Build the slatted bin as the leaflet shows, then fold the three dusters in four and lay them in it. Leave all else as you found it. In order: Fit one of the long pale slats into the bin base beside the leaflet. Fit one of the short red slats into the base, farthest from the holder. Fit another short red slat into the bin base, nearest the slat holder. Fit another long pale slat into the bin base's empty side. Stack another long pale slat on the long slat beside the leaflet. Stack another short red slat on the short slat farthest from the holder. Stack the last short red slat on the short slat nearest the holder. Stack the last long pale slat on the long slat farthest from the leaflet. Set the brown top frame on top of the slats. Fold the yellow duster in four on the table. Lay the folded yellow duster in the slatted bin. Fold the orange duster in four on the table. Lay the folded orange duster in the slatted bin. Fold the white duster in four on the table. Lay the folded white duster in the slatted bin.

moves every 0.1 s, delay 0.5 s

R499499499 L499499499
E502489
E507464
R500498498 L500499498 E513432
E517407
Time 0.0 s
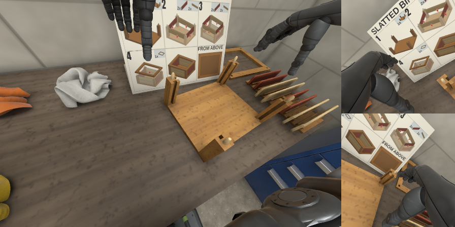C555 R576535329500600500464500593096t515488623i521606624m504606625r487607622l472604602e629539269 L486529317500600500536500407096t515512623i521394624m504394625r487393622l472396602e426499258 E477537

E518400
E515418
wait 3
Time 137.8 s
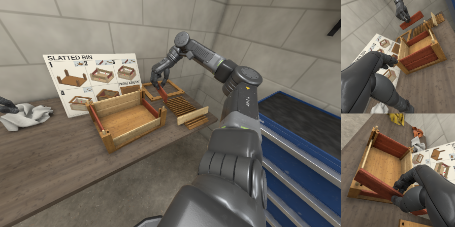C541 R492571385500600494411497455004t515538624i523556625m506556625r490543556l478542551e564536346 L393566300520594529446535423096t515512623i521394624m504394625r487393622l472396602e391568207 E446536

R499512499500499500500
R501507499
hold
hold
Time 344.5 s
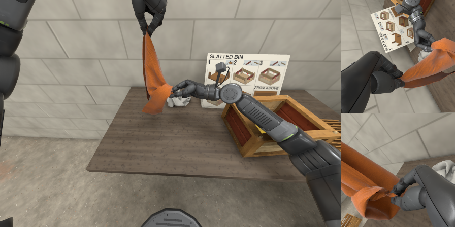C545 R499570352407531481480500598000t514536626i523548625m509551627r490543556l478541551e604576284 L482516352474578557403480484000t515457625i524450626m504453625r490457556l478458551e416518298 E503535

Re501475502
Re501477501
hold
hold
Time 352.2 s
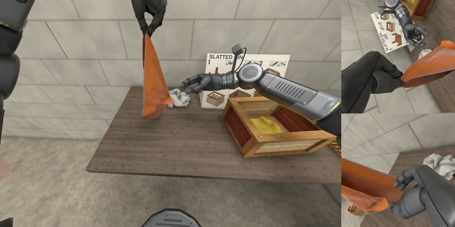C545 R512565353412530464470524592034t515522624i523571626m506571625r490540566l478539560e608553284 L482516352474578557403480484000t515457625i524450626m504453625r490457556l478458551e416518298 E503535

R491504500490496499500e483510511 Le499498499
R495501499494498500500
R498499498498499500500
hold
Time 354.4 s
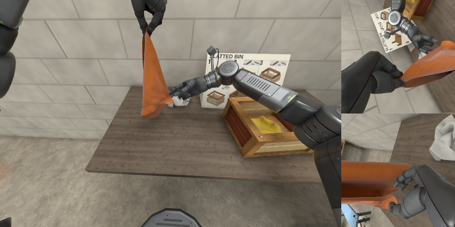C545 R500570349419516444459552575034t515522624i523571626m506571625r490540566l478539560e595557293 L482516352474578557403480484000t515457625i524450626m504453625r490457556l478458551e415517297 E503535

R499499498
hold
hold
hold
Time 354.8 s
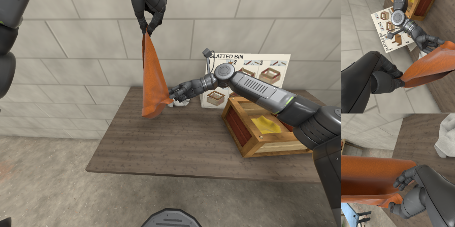C545 R496571347419516444459552575034t515522624i523571626m506571625r490540566l478539560e595558293 L482516352474578557403480484000t515457625i524450626m504453625r490457556l478458551e415517297 E503535

Rt500503500i500496500m500497500
Rt500505500i500494500m500495500
Rt500505500i500494500m500495500
Rt500504500i500494500m500495500
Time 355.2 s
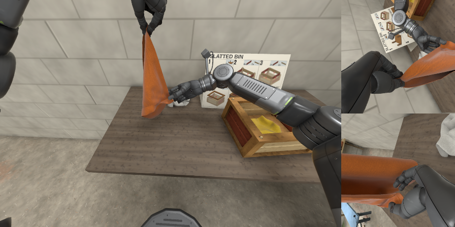C545 R496571347419516444459552575034t515522624i523571626m506571625r490540566l478539560e595558293 L482516352474578557403480484000t515457625i524450626m504453625r490457556l478458551e415517297 E503535

Rt500504500i500494500m500495500
Rt500504500i500494500m500495500
Rt500504500i500493500m500495500
Rt500504500i500493500m500495500
Rt500504500i500493499m500495500
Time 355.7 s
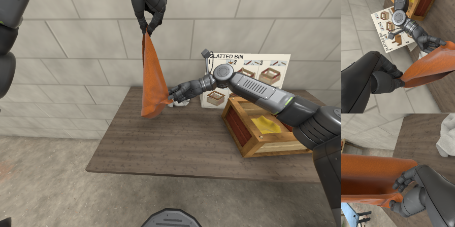C545 R496571347419516444459552575023t515527624i523564626m506566625r490540566l478539560e595558293 L482516352474578557403480484000t515457625i524450626m504453625r490457556l478458551e415517297 E503535

Rt500504500i500494499m500494500
Rt500504500i500495499m500494499
Rt499504500i500495499m500494499
Rt499505500m500495500
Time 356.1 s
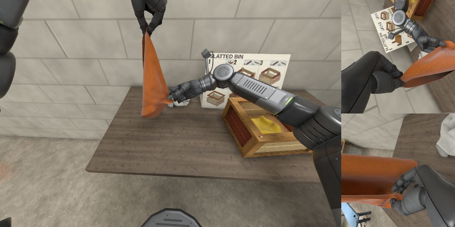C545 R496571347419516444459552575011t515532624i524556626m506559626r490540566l478539560e595558293 L482516352474578557403480484000t515457625i524450626m504453625r490457556l478458551e415517297 E503535

Rt500505500m500496500
Rt500507499m500496500
Rt501508499
Rt501508498m500497498
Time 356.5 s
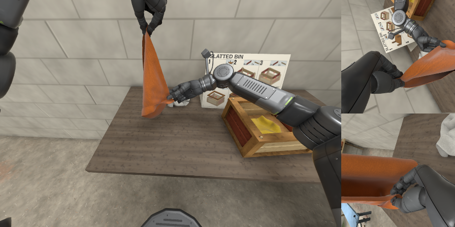C545 R496571347419516444459552575000t515536625i524550625m506552625r490540566l478539560e595558293 L482516352474578557403480484000t515457625i524450626m504453625r490457556l478458551e415517297 E503535

Rt502516495i498494498m499493496r500500498l500500498
Rt502523491i496490496m499489494r500500497l501500497
Rt502524490r500500497
Ri496489496m498488494r500500497l501501497
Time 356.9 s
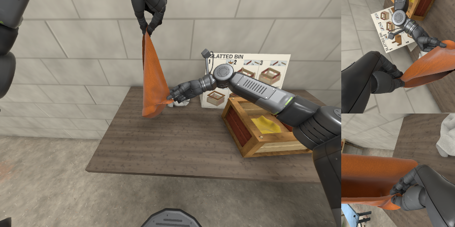C545 R496571347419516444459552575000t515537626i524549625m506550626r490540566l478539560e595558293 L482516352474578557403480484000t515457625i524450626m504453625r490457556l478458551e415517297 E503535

Rr500500497
Rr500500497l500500498
Rr500500497l500500498
Rl500500498
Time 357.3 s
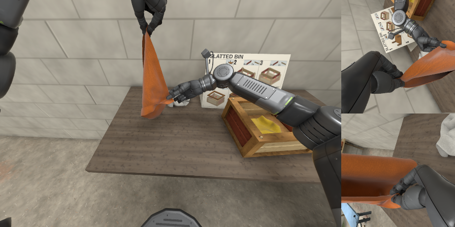C545 R496571347419516444459552575000t515539625i524549625m509550626r490540563l479539557e595558293 L482516352474578557403480484000t515457625i524450626m504453625r490457556l478458551e415517297 E503535

Rr500501498l500501498
Rr500501498l500501498
hold
Rr500501499l500501499
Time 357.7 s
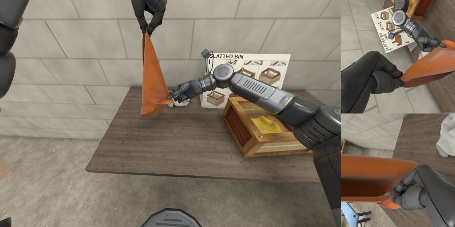C545 R496571347419516444459552575000t514539625i523548625m506549626r490540560l479540554e595558293 L482516352474578557403480484000t515457625i524450626m504453625r490457556l478458551e415517297 E503535

Rl500501499
Rr499501499
Rr499501499
Rr499502499
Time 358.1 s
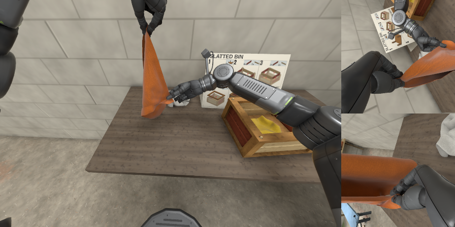C545 R496571347419516444459552575000t514539625i523548625m506549626r490541557l478541552e595558293 L482516352474578557403480484000t515457625i524450626m504453625r490457556l478458551e415517297 E503535

hold
Rr500501500
hold
hold
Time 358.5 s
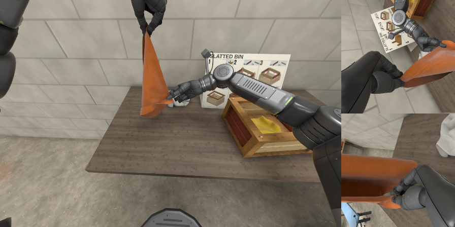C545 R496571347419516444459552575000t514539625i523548625m506549626r490542556l478542551e595558293 L482516352474578557403480484000t515457625i524450626m504453625r490457556l478458551e415517297 E503535

hold
hold
hold
hold
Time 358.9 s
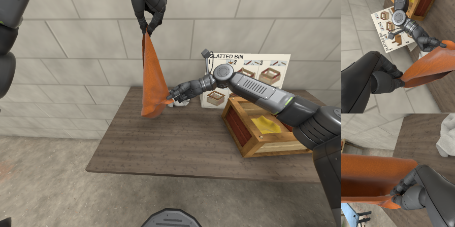C545 R496571347419516444459552575000t514539625i523548625m506549626r490543556l478542551e595558293 L482516352474578557403480484000t515457625i524450626m504453625r490457556l478458551e415517297 E503535

hold
hold
hold
hold
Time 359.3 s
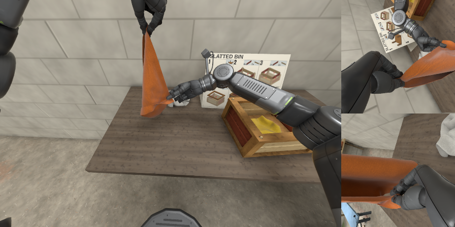C545 R496571347419516444459552575000t514539625i523548625m506549626r490543556l478542551e595558293 L482516352474578557403480484000t515457625i524450626m504453625r490457556l478458551e415517297 E503535

hold
R501498497502501499500 L498499498500499499500
R503497496504501497500 L495500496500497497500
R506495494507501494500 L492500495500496495500
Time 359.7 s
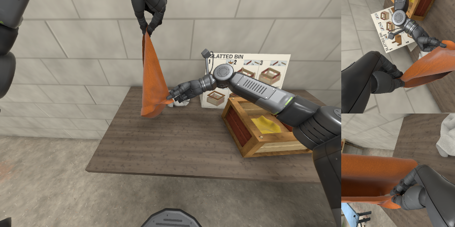C545 R496571347419516444459552575000t514539625i523548625m506549626r490543556l478542551e595558293 L482516352474578557403480484000t515457625i524450626m504453625r490457556l478458551e415517297 E503535

R508494492509501493500 L490501494500495494500
R509492490511501491500 L489501493499493492500
R510492490512502491500 L489502492499492491500
R510490490513502490500e513476489 L488503492499492491500
R510491489513502490500e512477489 L487504492499493491500
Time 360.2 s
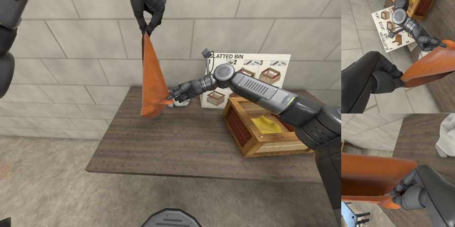C545 R496570346419520446461551577000t514539625i523548625m506549626r490543556l478542551e597556292 L481516351475579556403482481000t515457625i524450626m504453625r490457556l478458551e413518297 E503535

R509489489513502490500e510476489 L487504492499493491500
R508491489512502490500 L488504492499492491500
R509489490512501490500 L489504492499492491500
R509489489512501490500 L489506492499492491500
